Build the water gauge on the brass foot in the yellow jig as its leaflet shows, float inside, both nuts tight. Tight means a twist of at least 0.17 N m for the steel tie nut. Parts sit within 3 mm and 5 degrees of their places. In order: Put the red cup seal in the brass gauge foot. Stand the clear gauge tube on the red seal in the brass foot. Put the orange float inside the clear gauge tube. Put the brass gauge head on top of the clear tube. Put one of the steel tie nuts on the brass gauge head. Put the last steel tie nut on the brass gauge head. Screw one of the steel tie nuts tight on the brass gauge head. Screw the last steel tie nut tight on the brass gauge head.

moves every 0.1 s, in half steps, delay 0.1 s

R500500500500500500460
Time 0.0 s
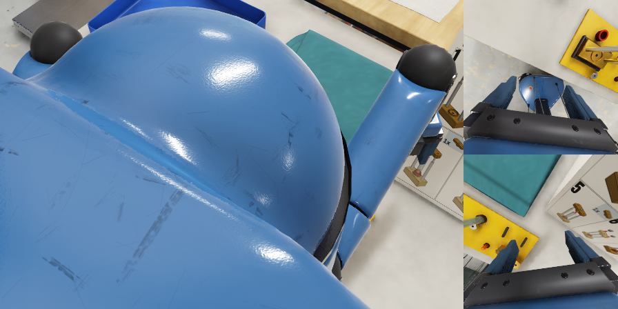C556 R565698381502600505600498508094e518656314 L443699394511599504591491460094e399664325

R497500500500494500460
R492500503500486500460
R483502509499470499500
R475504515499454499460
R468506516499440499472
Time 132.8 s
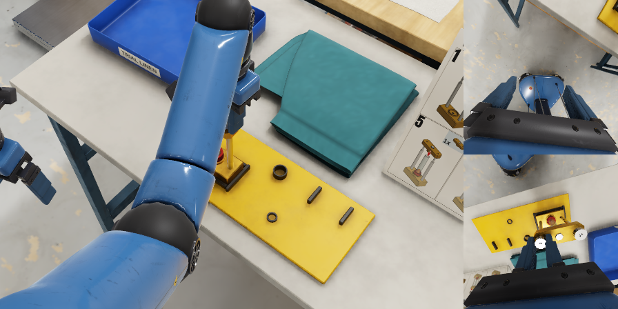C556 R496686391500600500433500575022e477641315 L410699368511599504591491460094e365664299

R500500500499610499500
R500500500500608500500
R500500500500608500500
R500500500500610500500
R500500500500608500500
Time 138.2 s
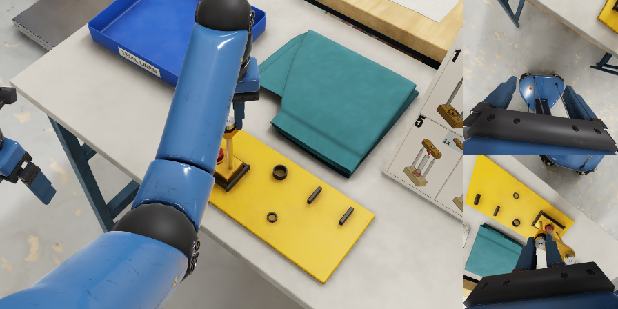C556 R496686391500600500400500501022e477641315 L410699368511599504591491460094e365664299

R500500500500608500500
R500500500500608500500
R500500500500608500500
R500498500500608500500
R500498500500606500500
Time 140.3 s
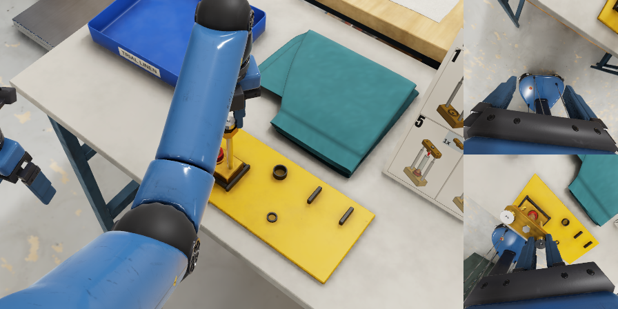C556 R496686392500600500597500523022e477641315 L410699368511599504591491460094e365664299

hold
hold
R500498500500500500514
R500498500500500500511
hold
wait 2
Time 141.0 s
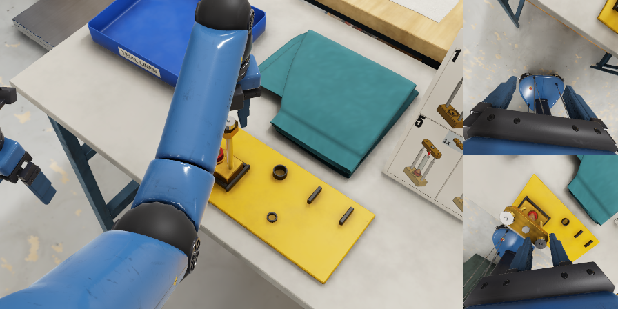C556 R496686392500600500597500522036e477641315 L410699368511599504591491460094e365664299

hold
hold
hold
R500488497
R498472496500500500527
R491456489503500497500
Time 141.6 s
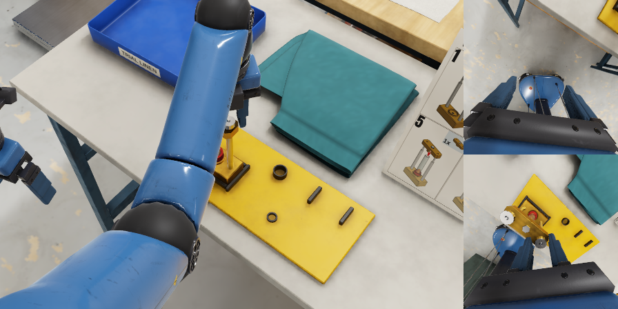C556 R496685391500600500597500523033e477641315 L410699368511599504591491460094e365664299

R484448482510500493500
R478460474525500480500
R475474468540500466500
R468482458550500459500
R462480450553500456500
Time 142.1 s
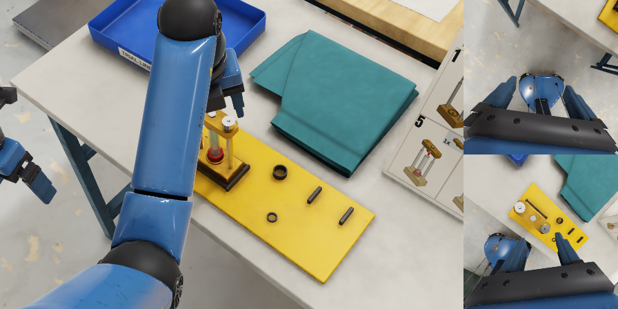C556 R491674386515597518596482521060e470651304 L410699368511599504591491460094e365664299

R461478449551500458500
R465478453549500461500
R472482465536500471500
R482488478524500481500
R493496490512500490500
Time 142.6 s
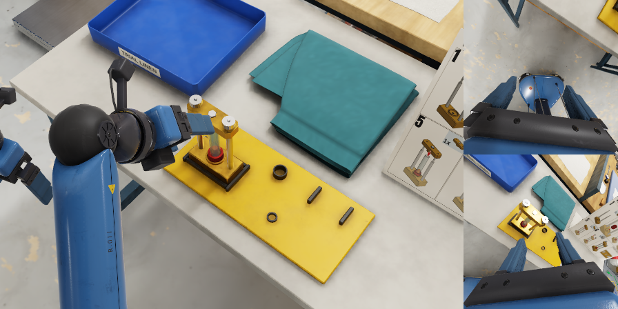C556 R482669374545570556582443504060e461664270 L410698368511599504591491460094e365664299

hold
hold
hold
hold
hold
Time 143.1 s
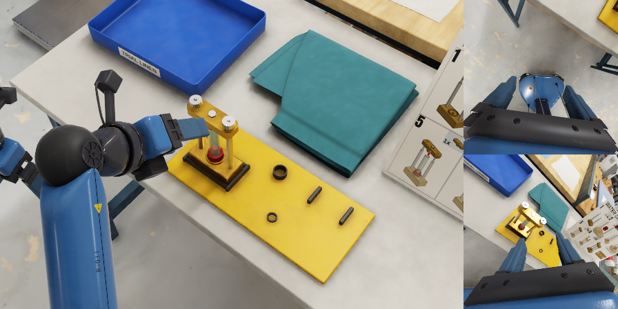C556 R481668373549564559579439501060e461664266 L410699368511599504591491460094e365664299

hold
hold
hold
hold
hold
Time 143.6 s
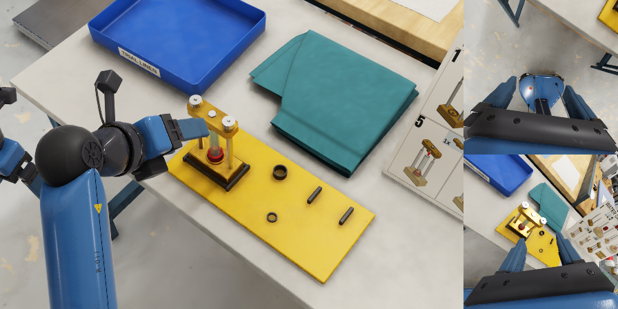C556 R481668373548564559579439501060e461664266 L410699368511599504591491460094e365664299

hold
hold
hold
hold
hold
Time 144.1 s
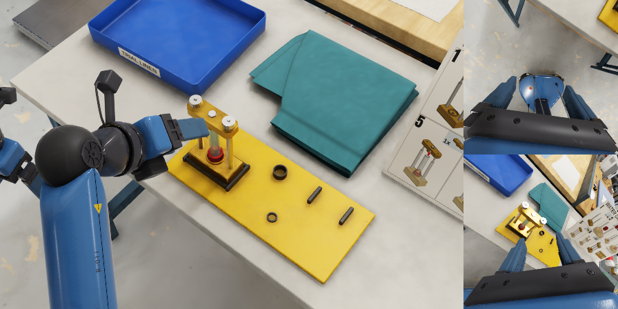C556 R481668373548564559579439501060e461664266 L410699368511599504591491460094e365664299

done
